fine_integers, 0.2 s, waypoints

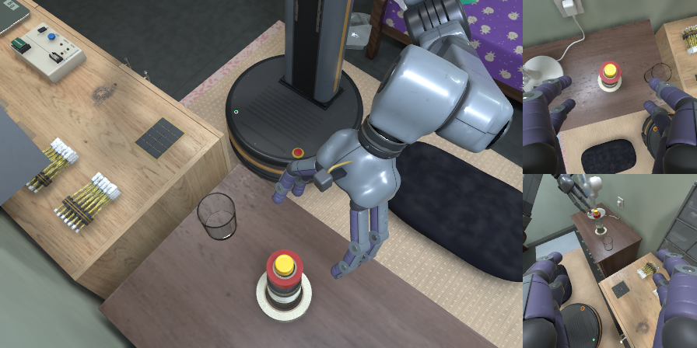R 580 -41 450, 35 73 -58, 87 -49 -9, 151, tips 22 -87 176, 22 87 176, -22 87 176, -22 -87 176. L 708 571 287, 45 -12 -89, -27 -96 -1, 126, tips 22 73 176, 22 -72 176, -22 -72 176, -22 72 176. Camera 938 684 916, -34 -33 -88, -64 77 -4
57999,-4070,44952,-20978,-11699,-10106,15130,2211,-8740,17601,2211,8719,17607,-2211,8719,17607,-2211,-8719,17607,70839,57085,28692,29709,-4043,7262,12557,2211,7270,17590,2211,-7207,17619,-2211,-7205,17614,-2211,7242,17624

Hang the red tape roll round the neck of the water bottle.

58003,-4089,44935,-20984,-11696,-10110,15130,2211,-8739,17601,2211,8718,17607,-2211,8718,17607,-2211,-8718,17607,69462,57513,29986,29644,-4071,7177,12568,2211,7294,17583,2211,-7247,17612,-2211,-7232,17608,-2211,7279,17617
